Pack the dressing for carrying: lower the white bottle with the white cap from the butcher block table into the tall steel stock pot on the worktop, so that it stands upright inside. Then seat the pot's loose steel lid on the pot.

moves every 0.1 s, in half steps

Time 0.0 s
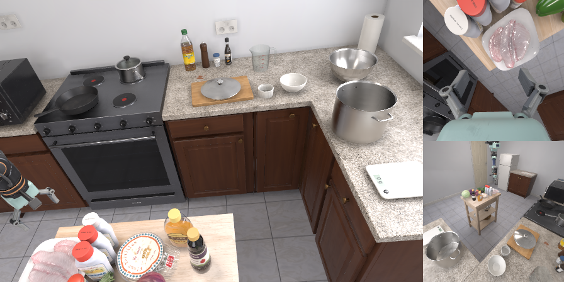C542 R347674376504600501448503415096e295641323

hold
R506502497500494497500
R513502495498484493500
R521504492497476489500
R525504490498470485500
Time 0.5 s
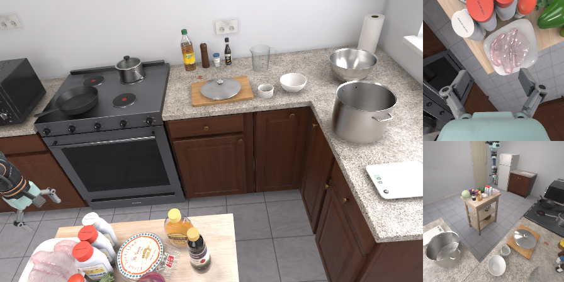C542 R350674375510599500460504409096e295642323

R528506487498468485500
R528504487498468485500
R528504490498468485500
R525506490496468483500
R528506490498468482500
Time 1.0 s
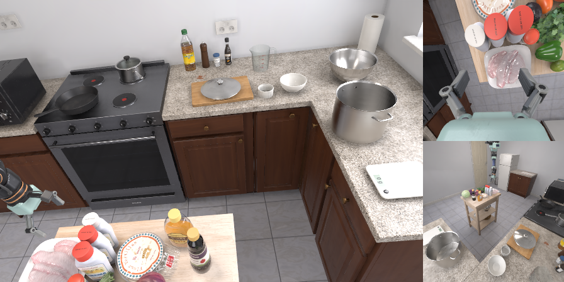C542 R358676372524597503490506401096e293645319

R529504489499468483500
R528504487498468485500
R528504490496466483500
R527506492498468485500
R525506490498470485500
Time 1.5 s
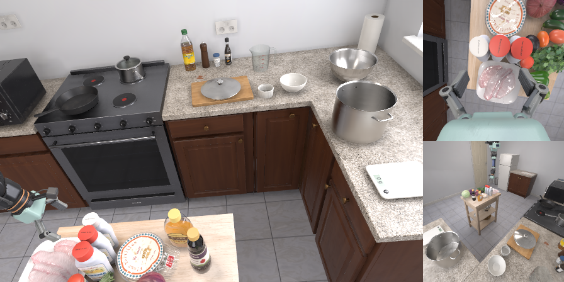C542 R365677369535593510521503402096e291648315

R522504491499474486500
R517504494500478489500
R513502495498484493500
R507500498
hold
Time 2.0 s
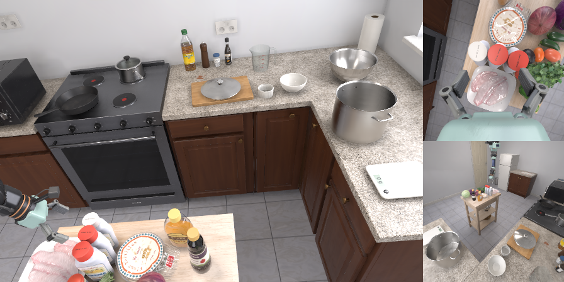C542 R369678367540591515535500406096e290650312

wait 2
B501499502
B504496506
B507491511
B511486517
B515481523
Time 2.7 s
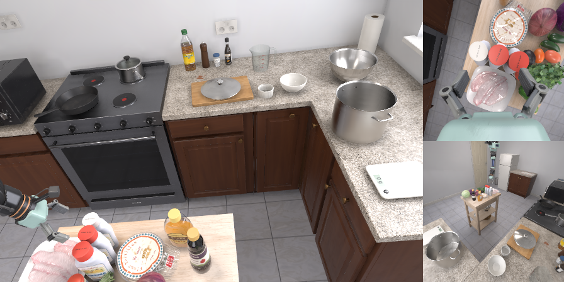C542 R369678368539591516538500407096e292649309

B519478528
B522474533
B526470538
B529466543
B533462549
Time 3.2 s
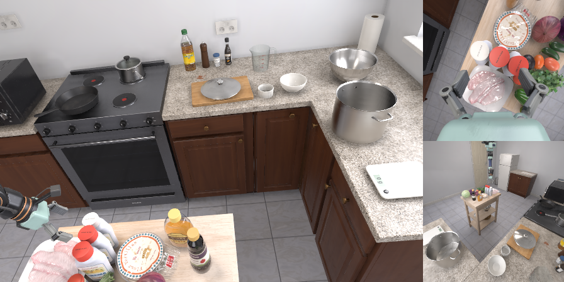C542 R370678368537591521549500413096e302649300

B536459553
B538457556
B540455560
B543452563
B545450565
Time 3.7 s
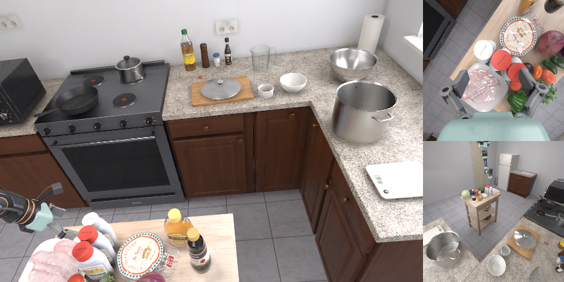C542 R371678368532591528567500426096e319649287

B546449567
B548448569
B550446572
B550446572
B550445573
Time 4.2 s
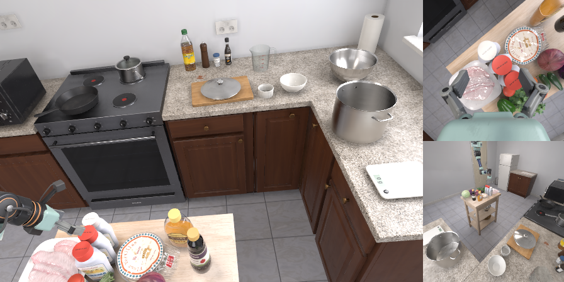C542 R373678369524591535584500446096e344649277

B549445571
B549445572
B550445572
B549447570
B547449568
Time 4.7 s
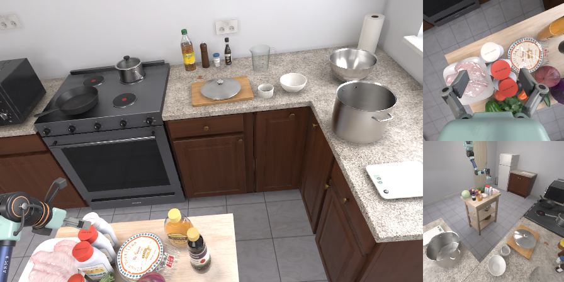C542 R375678370513591540595500470096e371649274

B546450567
B544451565
B542453561
B539456557
B537457555
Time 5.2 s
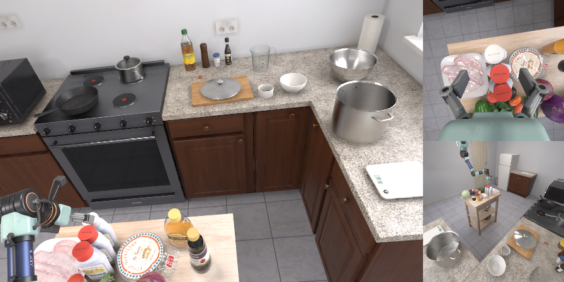C542 R375678372503591542600500493096e394649277

B534461551
B531464547
B528468541
B525471537
B521475532
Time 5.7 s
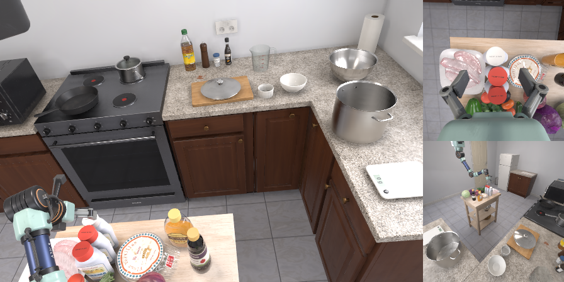C542 R376678373496591542600500510096e410649283

B517479526
B513484520
B510489515
B506493510
hold
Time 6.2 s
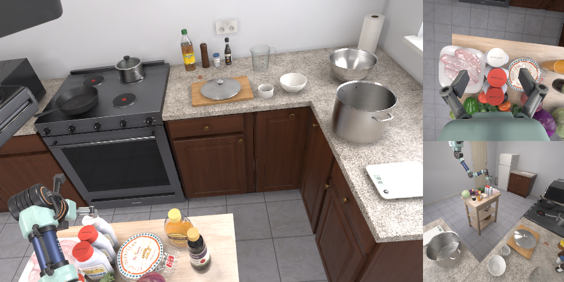C542 R376678373493591542599500517096e416649286

hold
hold
hold
R501528514500500500484
R503556527
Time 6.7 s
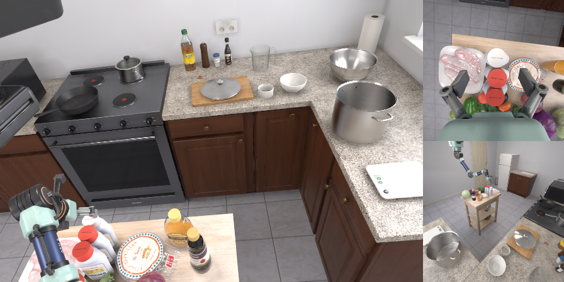C542 R376680374493591542599500517096e416649286

R504566531
R503564530
R501552525
R501538517
R500518508501500501500
